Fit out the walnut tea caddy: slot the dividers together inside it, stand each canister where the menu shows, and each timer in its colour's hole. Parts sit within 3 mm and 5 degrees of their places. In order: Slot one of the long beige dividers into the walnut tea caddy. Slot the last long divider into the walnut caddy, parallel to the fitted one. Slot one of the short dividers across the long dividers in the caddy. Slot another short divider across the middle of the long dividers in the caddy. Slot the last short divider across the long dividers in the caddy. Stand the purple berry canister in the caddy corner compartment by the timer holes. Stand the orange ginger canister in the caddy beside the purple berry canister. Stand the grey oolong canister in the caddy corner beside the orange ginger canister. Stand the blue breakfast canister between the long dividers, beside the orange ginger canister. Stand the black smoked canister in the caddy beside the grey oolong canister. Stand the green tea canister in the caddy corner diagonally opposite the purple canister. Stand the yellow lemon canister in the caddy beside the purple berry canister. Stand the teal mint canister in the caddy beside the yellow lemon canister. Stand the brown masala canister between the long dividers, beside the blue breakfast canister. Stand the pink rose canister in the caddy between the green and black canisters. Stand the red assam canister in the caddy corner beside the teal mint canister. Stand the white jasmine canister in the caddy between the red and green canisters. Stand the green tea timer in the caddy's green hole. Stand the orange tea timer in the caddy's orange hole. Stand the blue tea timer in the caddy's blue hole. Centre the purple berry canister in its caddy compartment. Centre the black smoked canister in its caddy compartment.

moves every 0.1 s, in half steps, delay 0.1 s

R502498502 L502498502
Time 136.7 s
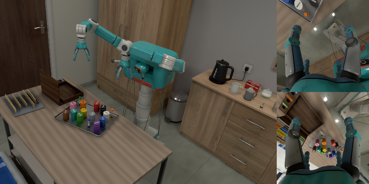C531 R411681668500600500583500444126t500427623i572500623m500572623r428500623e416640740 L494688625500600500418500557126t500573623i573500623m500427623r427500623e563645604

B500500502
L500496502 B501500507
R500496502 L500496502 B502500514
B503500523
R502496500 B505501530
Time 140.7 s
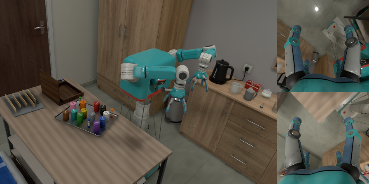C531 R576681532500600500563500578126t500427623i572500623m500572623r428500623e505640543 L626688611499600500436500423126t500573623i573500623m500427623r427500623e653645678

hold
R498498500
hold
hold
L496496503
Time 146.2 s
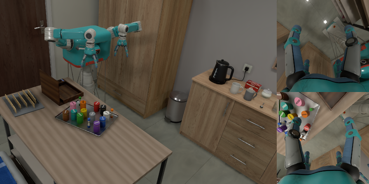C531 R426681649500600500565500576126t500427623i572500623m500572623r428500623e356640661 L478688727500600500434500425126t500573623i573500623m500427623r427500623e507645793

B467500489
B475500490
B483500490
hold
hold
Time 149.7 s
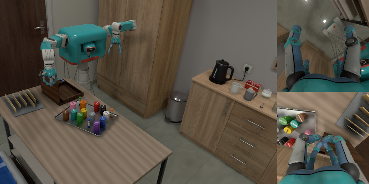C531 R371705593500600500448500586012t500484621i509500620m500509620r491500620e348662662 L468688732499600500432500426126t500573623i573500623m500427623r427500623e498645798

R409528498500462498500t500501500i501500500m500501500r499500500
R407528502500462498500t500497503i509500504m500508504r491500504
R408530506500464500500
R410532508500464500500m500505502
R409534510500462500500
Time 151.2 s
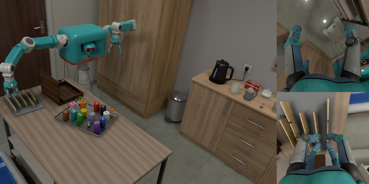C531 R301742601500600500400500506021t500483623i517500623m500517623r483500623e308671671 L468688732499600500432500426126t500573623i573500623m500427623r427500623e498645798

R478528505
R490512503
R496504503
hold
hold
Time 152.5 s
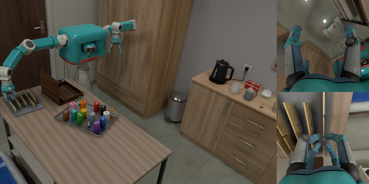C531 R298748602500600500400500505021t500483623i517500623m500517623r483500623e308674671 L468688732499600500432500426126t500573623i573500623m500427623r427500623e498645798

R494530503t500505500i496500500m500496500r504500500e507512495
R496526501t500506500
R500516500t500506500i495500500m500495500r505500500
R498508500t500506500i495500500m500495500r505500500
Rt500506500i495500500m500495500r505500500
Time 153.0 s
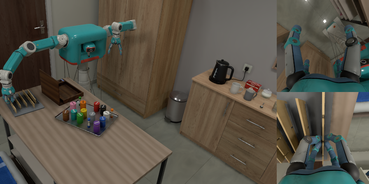C531 R297755602500600499400500504010t500490624i513500623m500512623r487500623e309677670 L468688732499600500432500426126t500573623i573500623m500427623r427500623e498645798

Ri495500500m500495500r505500500
R500498502t500500499i500500499m500500499r505500500
Rt500501499i498500499m500497499r502500500
Rt500512493i486500492m500486492r512500492
Rt500520489i475500484m500475484r523500484
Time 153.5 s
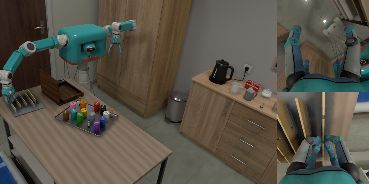C531 R297755602500600499400500504006t500492624i511500623m500511623r491500623e309677670 L468688732499600500432500426126t500573623i573500623m500427623r427500623e498645798

Rt500524483i469500476m500469476r529500476
R498496500t500523484i470500477
R498494502m500471477
hold
Rt500522484
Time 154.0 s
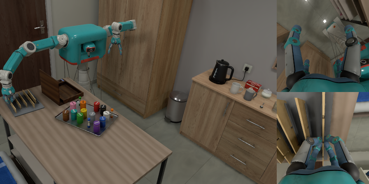C531 R297754602500600499400500504002t500493623i509500622m500509623r493500622e309677670 L468688732499600500432500426126t500573623i573500623m500427623r427500623e498645798

hold
hold
R500484500
R500468500
R498444502
R498424502
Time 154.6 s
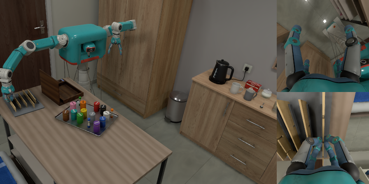C531 R297748602500600499400500504002t500493623i509500622m500509623r493500622e308673671 L468688732499600500432500426126t500573623i573500623m500427623r427500623e498645798

R498410502
R500408502
R500408500
R498406500
R500406502
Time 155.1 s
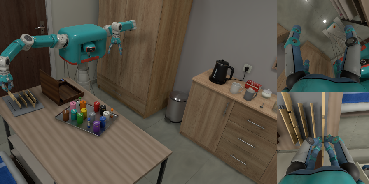C531 R297724602500600499400500504002t500493623i509500622m500509623r493500622e305665674 L468688732499600500432500426126t500573623i573500623m500427623r427500623e498645798

R498406502
R500410502
R502412502
R513422510
R527434521
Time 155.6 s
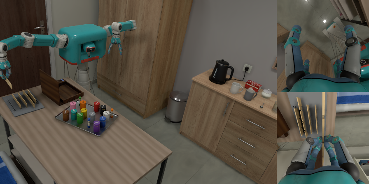C531 R298701603500600499400500504002t500493623i509500622m500509623r493500622e308660674 L468688732499600500432500426126t500573623i573500623m500427623r427500623e498645798

R545454536500498500500
R561474546500496500500
R574486555500496498500
R585492561500496498500
R590496567500494498500
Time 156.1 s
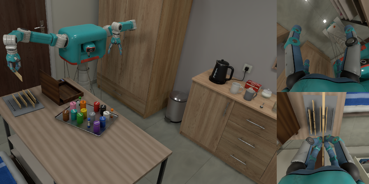C531 R315694615500600499400500502002t500493623i509500622m500509623r493500622e297655685 L468688732499600500432500426126t500573623i573500623m500427623r427500623e498645798

R590498567500494498500e475500526
R592498566500496498500e484504514
R592498566500496498500
R590500567500496498500
R590498567500494498500
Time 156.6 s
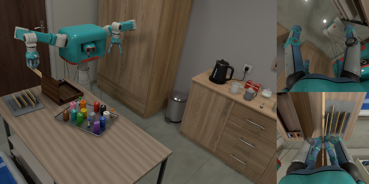C531 R340694633501600497400501497002t500493623i509500622m500509623r493500622e293655689 L468688732499600500432500426126t500573623i573500623m500427623r427500623e498645798

R589498565
R589498565500496498500
R590500567500496498500
R590506567500494498500
R576522556500496498500
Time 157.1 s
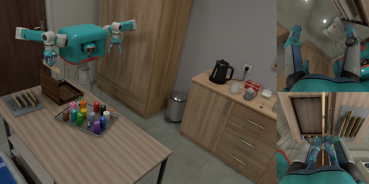C531 R364695651502600497400502492002t500493623i509500622m500509623r493500622e298654684 L468688732499600500432500426126t500573623i573500623m500427623r427500623e498645798

R558540543i471499478m501471478r528499477
R534558526
R513574510
R500584502
R496588501
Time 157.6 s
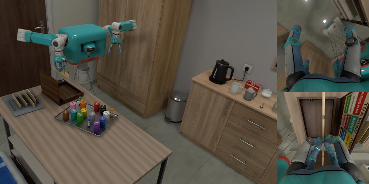C531 R373712657503600497400503492002t500493623i509500623m500509623r493500622e302656680 L468688732499600500432500426126t500573623i573500623m500427623r427500623e498645798

R498588500
R498588500
R498588500
R498584500
R500568502
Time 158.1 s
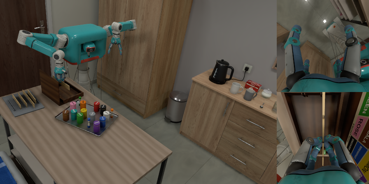C531 R373736657503600497400503492002t500493623i509500623m500509623r493500622e304660677 L468688732499600500432500426126t500573623i573500623m500427623r427500623e498645798

R498544502
R498524502
R498510500
hold
hold
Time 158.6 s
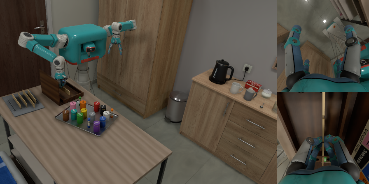C531 R373744657503600497400503492002t500493623i509500623m500509623r493500622e306662675 L468688732499600500432500426126t500573623i573500623m500427623r427500623e498645798

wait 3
Ri471499478m501471478r528499476
Ri471499478m501471478r528499476
Ri471499478m501471478r528499476
Ri471499478m501471478r528499477
Ri471499478m501471478r528499477
Ri471499478m501471478r528499476
R498500502500498498500i471499478m501471478r528499476
R499506504i471499478m501471478r528499476
R499510504502498498500i471499478m501471478r528499476
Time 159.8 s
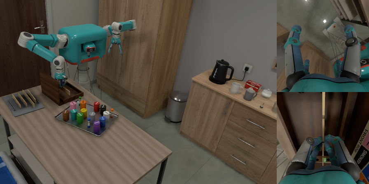C531 R372744657504600497400504491002t500493623i509500623m500509623r493500622e305662675 L468688732499600500432500426126t500573623i573500623m500427623r427500623e498645798

R501510504t501522484i471499478m501471478r528499476
R500506500t501522484i471499478m501471478r528499476
R498502498t501522484i471498478m501471478r528499476
R496500499t501522484i471498478m501471478r528499476
R494502503t501522484i471498478m502471478r528498476
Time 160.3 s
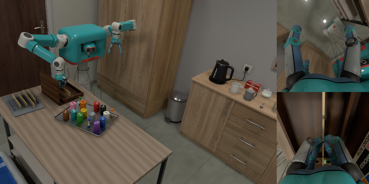C531 R372746657505600498401505490002t500493623i509500623m500509623r493500622e306662675 L468688732499600500432500426126t500573623i573500623m500427623r427500623e498645798

R494502503t501522484i471498478m502471478r528498476
R496504503t501522484i471498478m502472478r528498476
R499504504t501522484i471498478m502472478r528498476
R501504506t501522484i471498477m502472478r528498476
Rt501522484i471498478m502472478r528498476
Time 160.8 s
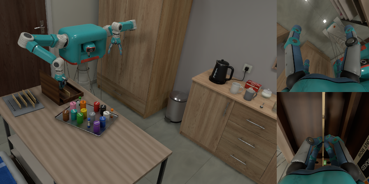C531 R372748657505600498401505491002t500493623i509500623m500509623r493500622e306663675 L468688732499600500432500426126t500573623i573500623m500427623r427500623e498645798

R499500504t501522484i471498478m502472478r528498476
R498502502t501522484i471498478m502472478r528498476
R498504500t501522484i471498478m502472478r528498476
Rt501522484i471498477m502472478r528498476
R500500500t501522484i471498477m502472478r528498476
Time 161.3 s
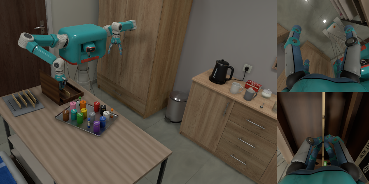C531 R372749657505600498401505491002t500493623i509500623m500509623r493500622e306663674 L468688732499600500432500426126t500573623i573500623m500427623r427500623e498645798

R500498500t501522484i471498477m502472478r528498476
Rt501522484i471498477m502472478r528498476
Rt501522484i471498477m502472478r528498476
Rt501522484i471498477m502472478r528498476
Rt501522484i471498477m502472478r528498476
Rt501522484i471498477m502472478r528498476
Rt501522484i471498477m502472478r528498476
Rt501522484i471498477m502472478r528498476
Rt501522484i471498477m502472478r528498476
R498504500t501522484i471498477m502472478r528498476
R500514502502500502500t501522484i471498477m502472478r528498476
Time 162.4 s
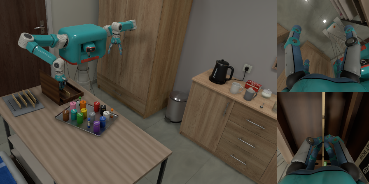C531 R372749657505600498401505491002t500493623i509500623m500509623r493500622e306663674 L468688732499600500432500426126t500573623i573500623m500427623r427500623e498645798

R500522502503500504500t501522484i471498477m502472478r528498476
R500524500t501522484i471498477m502472478r528498476
R500516502t501522484i471498477m502472478r528498476
Rt501522484i471498477m502472478r528498476
Rt501522484i471498477m502472478r528498476
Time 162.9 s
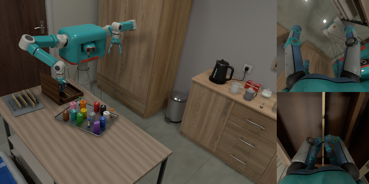C531 R372754657503600499400503491002t500493623i509500623m500509623r493500622e308666672 L468688732499600500432500426126t500573623i573500623m500427623r427500623e498645798

Rt501522484i471498477m502472478r528498476
Rt501522484i471498477m502472478r528498476
Rt500512493i484499490m501484491r516499490
Rt500501500i499500500m500499500r501500500
Rt500499500i501500500m500501500r499500500
R498496500t500498500i502500500m500502500r497500500
Rt500497499i503500499m500503499r497500499
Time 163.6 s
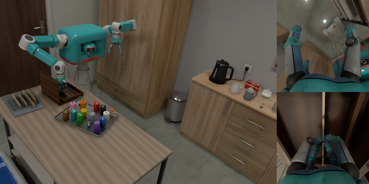C531 R372754657503600499400503491007t500491624i511500623m500511623r490500623e308666672 L468688732499600500432500426126t500573623i573500623m500427623r427500623e498645798

Rt500492499i506500499m500506499r493500499
R500492500t500492499i507500500m500508500r492500500
R500480500i505500500m500505500r494500500
R500458500t500493500i507500501m500507501r492500501
R498432502t500487500i514500500m500514500r486500500
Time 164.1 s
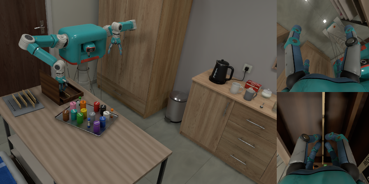C531 R373750657503600499400503491023t500482623i518500623m500518623r482500622e307664673 L468688732499600500432500426126t500573623i573500623m500427623r427500623e498645798

R498414502t500487500i513500500r486500500
R498406502i510500500m500510500r490500500
R500406502
R500406500
R500404500
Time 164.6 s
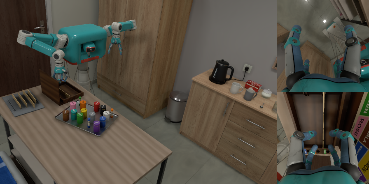C531 R372726657503600499400503491049t500469623i531500623m500531623r469500623e302658679 L468688732499600500432500426126t500573623i573500623m500427623r427500623e498645798

R498406500
R498408502
R500410502
R500422500
R500446500
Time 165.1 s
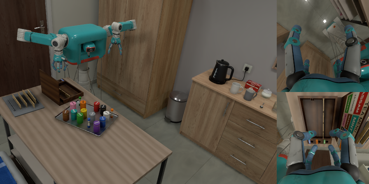C531 R372703657503600499400503491049t500469623i531500623m500531623r469500623e302655680 L468688732499600500432500426126t500573623i573500623m500427623r427500623e498645798

R498468500
hold
hold
R500498502
hold
B496500500
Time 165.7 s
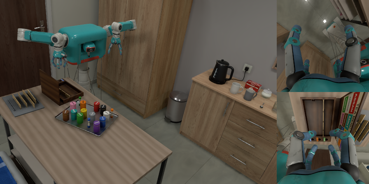C531 R372699657503600499400503491049t500469623i531500623m500531623r469500623e302655680 L468688732499600500432500426126t500573623i573500623m500427623r427500623e498645798

B483500500
B468500500
B460500500
B459500500
B468500499
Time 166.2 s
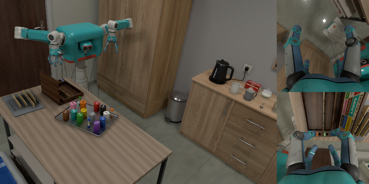C531 R360699669503600499400503491049t500469623i531500623m500531623r469500623e290655691 L456687744500600500432500426126t500573623i573500623m500427623r427500623e486645809

B482500499
hold
hold
hold
hold
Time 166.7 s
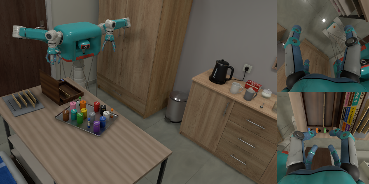C531 R357699671503600499400503491049t500469623i531500623m500531623r469500623e287655694 L453688746499600500432500426126t500573623i573500623m500427623r427500623e483645812

hold
hold
R490498489t500502500i498500500m500498500r501500500 B500500500
R479498477500502500500t500510500i489500500m500489500r510500500
R465498462500504500500t500511500i488500500m500488500r511500500
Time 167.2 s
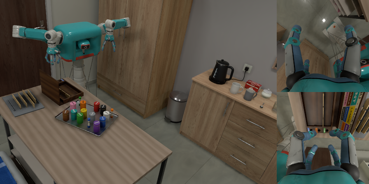C531 R355699669503600499400503491044t500472623i529500623m500529623r471500623e286655695 L453688746499600500432500426126t500573623i573500623m500427623r427500623e483645812

R457500447500506502500t500511500i488500500m500488500r511500500
R446502431500506502500t500502500i496500499m500497499r502500500
R439502421500506502500t500509496i487500494m500487494r513500495
R435502420500508500500t500503500i497500500m500496500r504500500
R435506420500508500500m500498501
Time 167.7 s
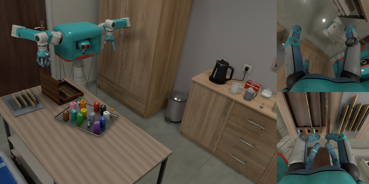C531 R341700650502600500400502497016t500485621i514500620m500514621r485500621e284655696 L453688746499600500432500426126t500573623i573500623m500427623r427500623e483645812

R435508420500508502500t500500501i499500500m500499500r501500500
R437510420500506502500t500510495i485500492m500485492r515500492
R437514420498506502500t500502499i496500499m500496499r503500499
R440520425498506502500t500506497i491500496m500491496r509500496
R454528444t500494503i508500504m500508504r493500504
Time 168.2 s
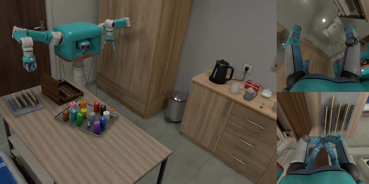C531 R324704629501600500400501503006t500489620i508500620m500508620r491500619e288658692 L453688746499600500432500426126t500573623i573500623m500427623r427500623e483645812

R469534462498504500500t500495503r493500504
R483550480r493500504
R493566495i504500502m500504502
R500576500
R500580502500500500500
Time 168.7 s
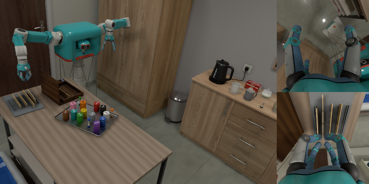C531 R320720623500600500400500505018t500484623i516500623m500516623r485500623e290661689 L453688746499600500432500426126t500573623i573500623m500427623r427500623e483645812

R500582502
R498582502
R498578500
R498572500
R500552500e511512490
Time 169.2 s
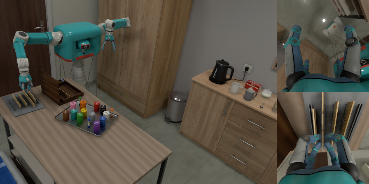C531 R320742623500600500400500505019t500484623i516500623m500516623r484500623e291667687 L453688746499600500432500426126t500573623i573500623m500427623r427500623e483645812

R500528502
R500510500
R498506502
hold
hold
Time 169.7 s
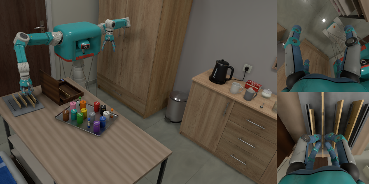C531 R320747623501600500400501505019t500484623i516500623m500516623r484500623e292668686 L453688746499600500432500426126t500573623i573500623m500427623r427500623e483645812

hold
hold
hold
R500504500
R500514500
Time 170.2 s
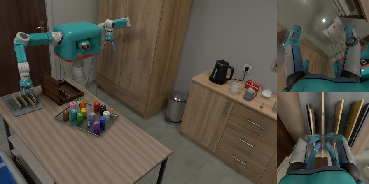C531 R320747623501600500400501505019t500484623i516500623m500516623r484500623e292668686 L453688746499600500432500426126t500573623i573500623m500427623r427500623e483645812

R500524500
R500528500
R500524502
R500516502
R498506502
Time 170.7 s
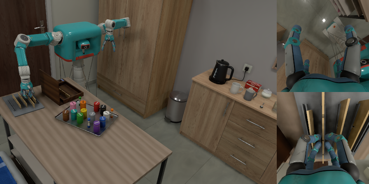C531 R320754623501600500400501505019t500484623i516500623m500516623r484500623e294671684 L453688746499600500432500426126t500573623i573500623m500427623r427500623e483645812

R498500500
hold
Rt500504500i496500500m500496500r504500500
Rt500505500i495500500m500495500r505500500
Rt500505500i495500500m500495500r505500500
Rt500505500i494500500m500494500r506500500
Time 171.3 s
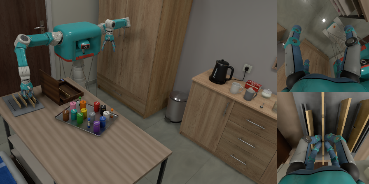C531 R320754623501600500400501505011t500488623i512500623m500512623r488500623e294671684 L453688746499600500432500426126t500573623i573500623m500427623r427500623e483645812

Rt500505500i494500500m500494500r506500500
Rt500501499i497500499m500498499r503500499
Rt500508495i487500492m500487492r513500492
Rt500516488i476500482m500476482r524500482
Rt500521485i470500476m500470476r530500476
Ri472500477r528500477
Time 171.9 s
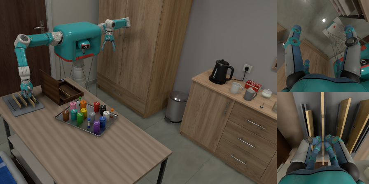C531 R320754623501600500400501505003t500492622i508500622m500508622r492500623e294671684 L453688746499600500432500426126t500573623i573500623m500427623r427500623e483645812

Rt500519487i472500478m500472478
hold
hold
R500484502
R500470502
R500454502
